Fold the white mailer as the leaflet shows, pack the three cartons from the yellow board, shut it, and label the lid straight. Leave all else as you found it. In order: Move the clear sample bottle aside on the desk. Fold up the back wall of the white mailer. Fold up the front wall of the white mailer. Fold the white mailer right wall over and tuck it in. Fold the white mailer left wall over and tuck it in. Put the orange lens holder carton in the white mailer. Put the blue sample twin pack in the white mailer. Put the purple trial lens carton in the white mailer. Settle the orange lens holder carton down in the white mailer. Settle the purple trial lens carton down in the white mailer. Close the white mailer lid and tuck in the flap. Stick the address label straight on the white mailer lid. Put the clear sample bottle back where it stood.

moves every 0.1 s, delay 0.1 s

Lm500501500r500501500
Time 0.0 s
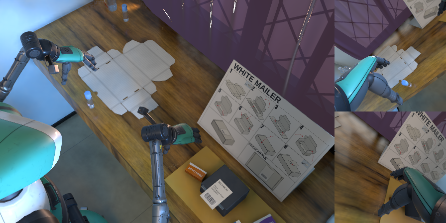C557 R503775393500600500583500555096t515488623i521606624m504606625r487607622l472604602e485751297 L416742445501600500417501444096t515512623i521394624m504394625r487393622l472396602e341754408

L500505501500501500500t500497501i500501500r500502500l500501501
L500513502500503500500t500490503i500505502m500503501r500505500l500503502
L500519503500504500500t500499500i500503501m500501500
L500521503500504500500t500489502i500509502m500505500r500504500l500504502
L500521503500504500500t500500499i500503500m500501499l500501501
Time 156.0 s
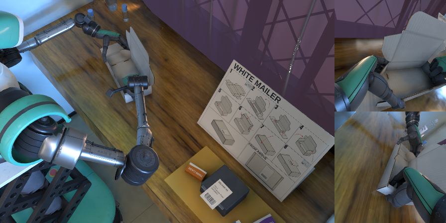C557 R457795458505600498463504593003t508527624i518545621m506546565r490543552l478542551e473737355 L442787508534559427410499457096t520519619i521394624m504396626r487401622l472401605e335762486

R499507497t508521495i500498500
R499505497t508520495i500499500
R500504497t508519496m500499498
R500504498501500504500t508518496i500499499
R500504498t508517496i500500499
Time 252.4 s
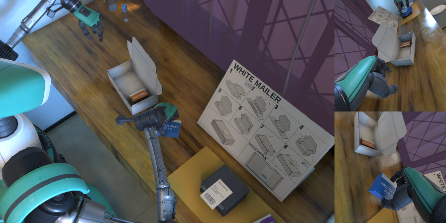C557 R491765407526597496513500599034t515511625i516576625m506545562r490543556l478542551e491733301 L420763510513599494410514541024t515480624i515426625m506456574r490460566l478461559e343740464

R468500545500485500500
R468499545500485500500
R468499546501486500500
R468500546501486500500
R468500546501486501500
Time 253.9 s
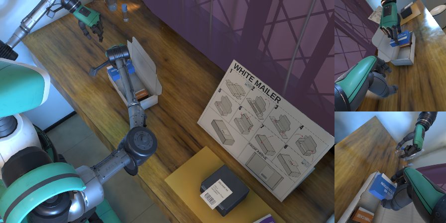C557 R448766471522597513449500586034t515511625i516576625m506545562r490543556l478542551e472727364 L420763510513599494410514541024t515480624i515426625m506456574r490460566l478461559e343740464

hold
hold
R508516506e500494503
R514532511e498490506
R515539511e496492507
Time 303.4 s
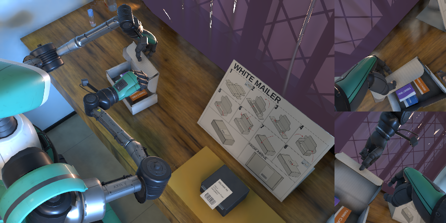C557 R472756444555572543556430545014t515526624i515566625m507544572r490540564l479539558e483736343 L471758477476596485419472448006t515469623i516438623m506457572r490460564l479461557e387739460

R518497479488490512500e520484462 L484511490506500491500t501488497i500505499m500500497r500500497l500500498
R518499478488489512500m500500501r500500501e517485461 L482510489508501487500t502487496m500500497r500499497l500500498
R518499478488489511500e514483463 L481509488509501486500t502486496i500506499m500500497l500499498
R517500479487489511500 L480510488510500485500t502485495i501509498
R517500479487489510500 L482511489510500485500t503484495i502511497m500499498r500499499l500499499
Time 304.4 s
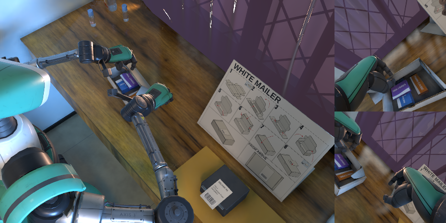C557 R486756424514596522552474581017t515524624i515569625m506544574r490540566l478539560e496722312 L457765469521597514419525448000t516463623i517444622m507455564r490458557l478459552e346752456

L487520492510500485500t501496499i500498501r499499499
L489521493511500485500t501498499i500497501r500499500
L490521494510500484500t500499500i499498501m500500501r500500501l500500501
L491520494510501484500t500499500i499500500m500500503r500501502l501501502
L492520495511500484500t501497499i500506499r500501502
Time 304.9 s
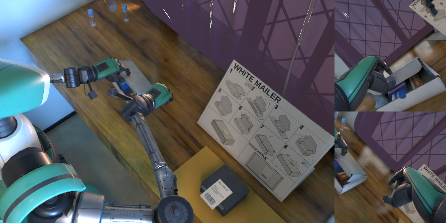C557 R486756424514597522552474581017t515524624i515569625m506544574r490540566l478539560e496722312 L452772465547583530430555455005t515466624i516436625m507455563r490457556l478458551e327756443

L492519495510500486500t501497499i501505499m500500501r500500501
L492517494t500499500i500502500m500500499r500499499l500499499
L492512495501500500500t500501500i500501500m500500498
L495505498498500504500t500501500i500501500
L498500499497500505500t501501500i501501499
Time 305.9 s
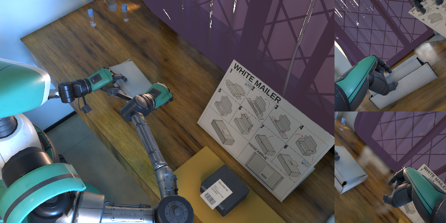C557 R486756424514597522552474581017t515524624i515569625m506544574r490540566l478539560e496722312 L447779463554577534435564459018t515475624i515427625m507456566r490459558l478459553e320760430

L496508498495500507500t500504501i500494500m500500505r500500504l500500503e501491517
L495512497495500508500t500506500i501492499m500500503r500499503l501500502e501491516
L495512497495500509500m500500502r500500502
L496511497494500509500t500503500i500497500r500500502l501500501
L496510497494500508500
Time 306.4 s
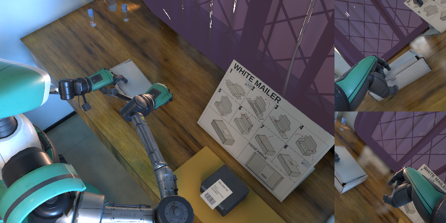C557 R486756424514597522552474581017t515524624i515569625m506544574r490540566l478539560e496722312 L445783461544585528428552454031t515483624i516416624m507457573r490459564l478460557e321756438

L496507497497500505500i500502501l500500501
L495504497i500504501r500501501l500501501
L496502497i500507501
Li500509501
Li501511500l500500501
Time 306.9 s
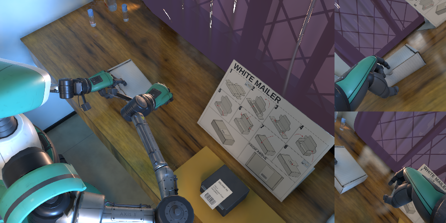C557 R486756424514597522552474581017t515524624i515569625m506544574r490540566l478539560e496722312 L443786460537590524424544452036t515485625i515411625m507457574r490460566l478461559e321754440

Li501511500
Li501512500
Li501512500
R500499499 L499502500i501512499
R499499498 Li501513499
L499502500499500501500i501513499
Li501513499
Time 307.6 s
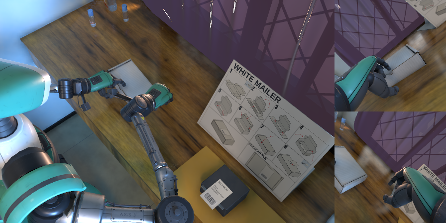C557 R486756423514597522552474581017t515524624i515569625m506544574r490540566l478539560e496722312 L443786460538589524425545452033t515485625i515416625m507457574r490460566l478461560e320754440

hold
Li501513499
R505500494500500499500 Li501513499
R517501480503502497500 Li501513499
R529503467505505496500e497496456 Li501513499
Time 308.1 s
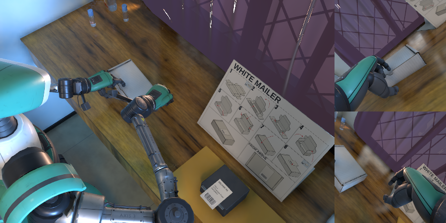C557 R487756422515596523552473581017t515524624i515569625m506544574r490540566l478539560e496722311 L443786460538589524425545452032t515485625i515418625m507457574r490460566l478461560e320754441

R533504460506506495500e493494449 Li501513499
R533504460506505495500e489494449 Li501513499
R532504461506505495500e486493451 Li502513499
R533505461505505495500e484491455
R533505461505505495500e482489458
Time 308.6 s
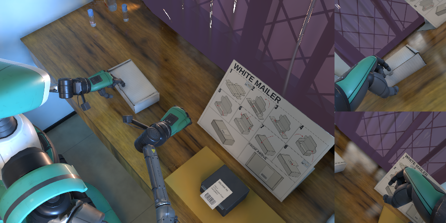C557 R504758402526592531556460572017t515524624i515569625m506544574r490540566l478539560e491720286 L443785460538589524425545452031t515485625i515419625m507457574r490460566l478461560e320753441

R532504461506505495500
R529503460506505495500
R525502459505506495500
R521501457505506495500
R517500455505505495500
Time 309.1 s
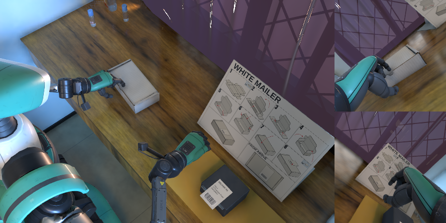C557 R519759381537585536559448562017t515524624i515569625m506544574r490540566l478539560e480713266 L443785460538589524425545452031t515485625i515419625m507457574r490460566l478461560e320753441

R513499453505504495500
R508498452505504496500
R505497451505505496500
R502496450505505496500e463476477
R501496449505505496500
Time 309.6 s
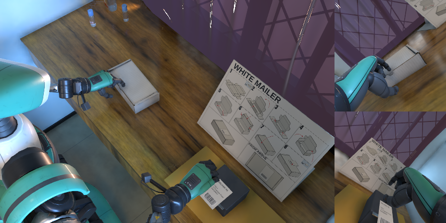C557 R524758353548578540558437551017t515524624i515569625m506544574r490540566l478539560e461697250 L443785460538589524425545452031t515485625i515419625m507457574r490460566l478461560e320754441

R501496457505504496500
R500498476
hold
hold
Li501512499
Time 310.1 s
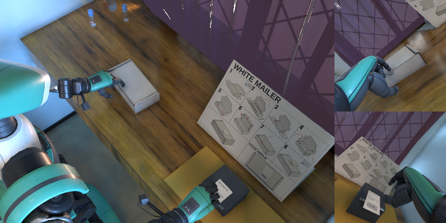C557 R524757341552574542558433546017t515524624i515569625m506544574r490540566l478539560e452693246 L443785460538589524425545452031t515485625i515420625m507457574r490460566l478461560e320754441

hold
R500501500
R500518500
R501538500
R501546501500501500500 Li501511499
R501540501
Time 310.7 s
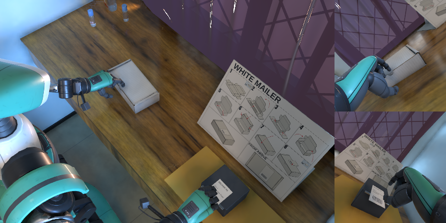C557 R524767341552574542558433546017t515524624i515569625m506544574r490540566l478539560e456696247 L443785459538589524425545452031t515485625i515420625m507457574r490460566l478461560e320754441

R504527504
R508516507t500501500
R510507508i500499500
R510501508t500502500i500498500
R506498505t500503500i500497500 Li501510500
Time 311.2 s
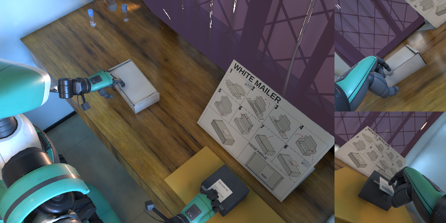C557 R528777344553574542558433546016t515525624i515569625m506544574r490540566l478539560e465703252 L443785459538589524425545452031t515485625i515420625m507457574r490460566l478461560e320754441

R502497502t500507499i500493499m500500498r500500498l501500498
R499498500t500503500i500496500m500500501r500500501l501500500
R499498500t500502499i500497499m500500501r500500501
R499498499t500499500i500501500r500500501l500500501 Li502509499
R499497499t500503500i500496500
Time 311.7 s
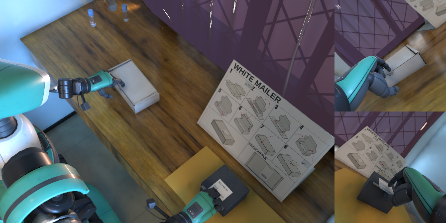C557 R528776344553574542558433546009t515530624i516563625m506543574r490540566l479539559e465704252 L443785459538589524425545452031t515485625i515420626m507457574r490460566l478461560e320754441

Rt500502501i500498501
R499498500t500503500i500497500
R499498500t500504500i500495500
R499497500t500505500i500495500
R499498500i500495500
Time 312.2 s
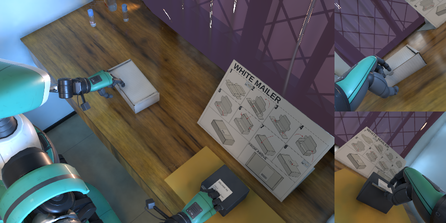C557 R528775344553574542558433546003t515533624i516559626m506543575r490540566l479539560e464703251 L443785460538589524425545452031t515485625i515420626m507457574r490460566l478461560e320754441

R499500499t500504500i501495500 Li501508499
Rt500504500i501495500
Rt500504500i501495500
Rt499504500
Rt500505500
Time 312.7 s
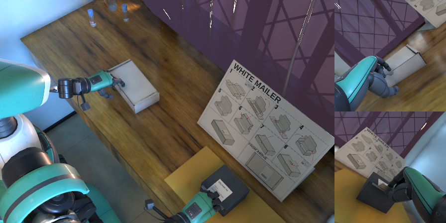C557 R527775344553574542558433546000t515539624i517553626m506543575r490540566l479539560e464703251 L443785460538589524425545452031t515485625i515420625m507457574r490460566l478461560e320754440

R500499501t500504498i501494498m500500499r500500499
R502494502t501507497i501490497m500500497r500500497l500500498 Li500508499
R505486505l501500497
R507481506t501509497i501491497m500500497r500500497
R507479506m500500497r500500497l501501497
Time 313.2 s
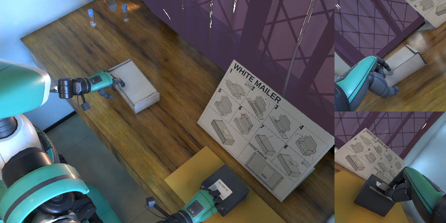C557 R529771344553574542558433546000t515539624i517550625m506543572r490540564l479539557e463702251 L443785459538589524425545452031t515485625i515419625m507457574r490460566l478461560e320754441

R506476506m500500497r500500497
R505471505m500500497r500500497l500500498 Li501508500
R503461503m500500497r500500497l500500498
R502453501
R500464501m500500497r500501497l500501498
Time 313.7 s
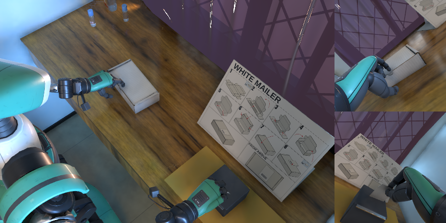C557 R531755347553574541558433546000t515539624i517550625m506544567r490540559l479540554e459698249 L443785459538589524425545452031t515485625i515420625m507457574r490460566l478461560e320754441

R499484501
Rm500500497l500501498 L500504500i501508500
hold
Rm500501498r499501499l500501499
hold
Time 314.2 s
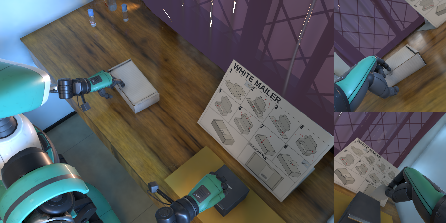C557 R531749347553574542558433546000t515539624i517550625m506544564r490541557l478541551e455695247 L443785459538589524425545452031t515485625i515419625m507457574r490460566l478461560e320754440

R501500501
Rm500501500r500502499 Li502509500
hold
R501500501
hold
Li501508499
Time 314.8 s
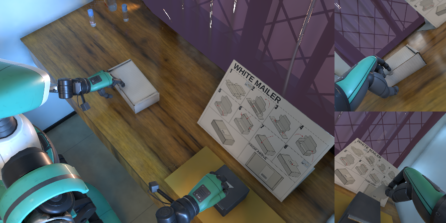C557 R532749347553574542558433546000t515539624i517550625m506545563r490543556l478542551e456695247 L442785459538589524425545452031t515485625i515419626m507457574r490460566l478461560e320754440

R500502506 L500503500
R497507521499500501500 L500501500
R496512535499501501500 L500498500
R495514541 L500495500
R494513540500501501500 L501491501499500502500
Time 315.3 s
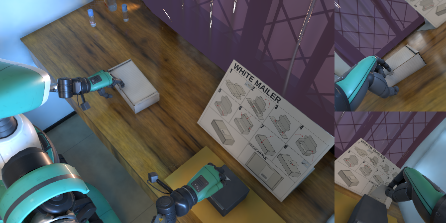C557 R531752357552575541559434546000t515539624i517550625m506545563r490543556l478542551e463699250 L442785459537590524424544452029t515485625i516423625m507457574r490460566l478461560e320753441

R493512539499501501500 L502486501496500506500i500501500
R491510539499501501500 L503483502493499510500i499496501
R488509539 L503481503491499513500
R485508537500502500500 L504480503491502514500t500499500
R483506535500502500500e521520531 L505482504493506513500
